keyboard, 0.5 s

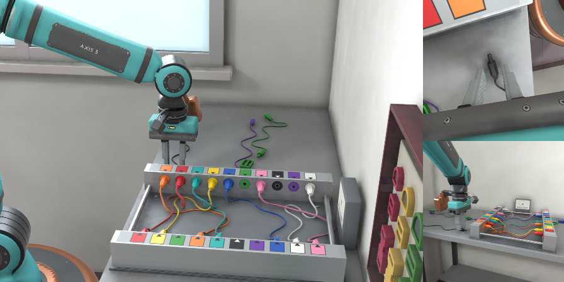R -88 626 1247, 0 100 0, -99 0 14, 27. Camera 651, 0 41 91, 100 0 0

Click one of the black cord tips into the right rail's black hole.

> f3 s1 x27
